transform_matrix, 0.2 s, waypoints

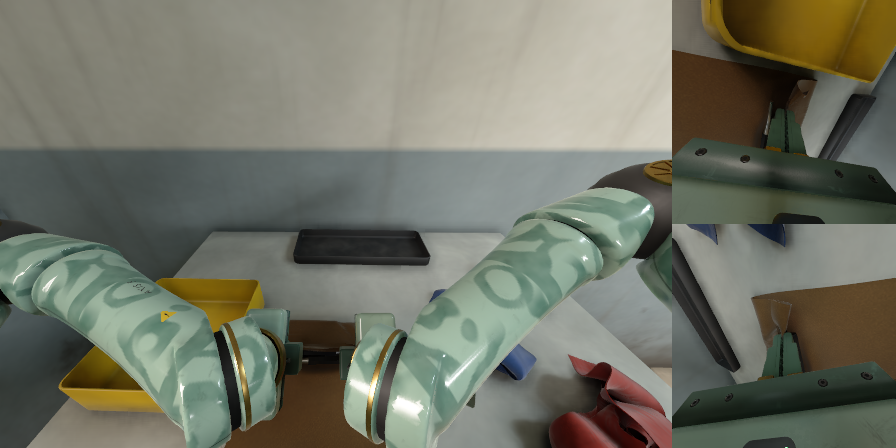R 425 -49 877, 57 0 -82, -82 0 -57, 2. L 430 89 878, 57 0 -82, 82 0 57, 2. Base. Head 0 32. Camera 225 0 1245, 85 0 -52, 0 -100 0
right matrix: 0.002 -0.821 0.571 0.425 -1.000 -0.002 0.000 -0.049 0.001 -0.571 -0.821 0.877; gripper: 0.002
left matrix: 0.002 0.822 0.570 0.430 1.000 -0.004 0.002 0.089 0.004 0.570 -0.822 0.878; gripper: 0.002
base: 0.000 0.000 0.000
head: 0.000 0.551

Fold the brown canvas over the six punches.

right matrix: 0.001 -0.821 0.571 0.426 -1.000 -0.002 -0.002 -0.050 0.003 -0.571 -0.821 0.877; gripper: 0.000
left matrix: 0.001 0.824 0.566 0.429 1.000 -0.004 0.004 0.089 0.005 0.566 -0.824 0.877; gripper: 0.000
head: -0.002 0.551
